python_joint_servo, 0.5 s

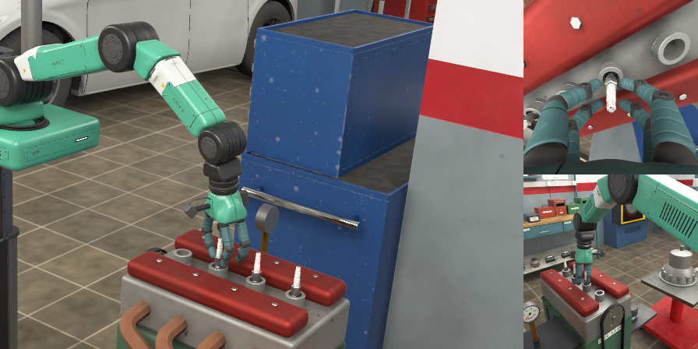R joints 6 62 63 8 53 -165, 701 -36 976, 6 11 -99, -90 44 0, 26, tips 18 -21 146, 18 21 146, -18 20 147, -18 -20 147. Torso joints 924. Camera 1584 -1434 1754, -47 81 -34, 84 53 9
arm.servo_j([0.100, 1.078, 1.091, 0.143, 0.932, -2.872])
arm.gripper.move(0.026)
arm.move_thumb(0.018, -0.021, 0.146)
arm.move_index(0.018, 0.021, 0.146)
arm.move_middle(-0.018, 0.020, 0.147)
arm.move_ring(-0.018, -0.020, 0.147)
torso.move(0.924)

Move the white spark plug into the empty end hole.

arm.servo_j([0.085, 1.056, 1.142, 0.037, 0.826, -1.833])
arm.move_middle(-0.018, 0.021, 0.147)
arm.move_ring(-0.018, -0.021, 0.147)
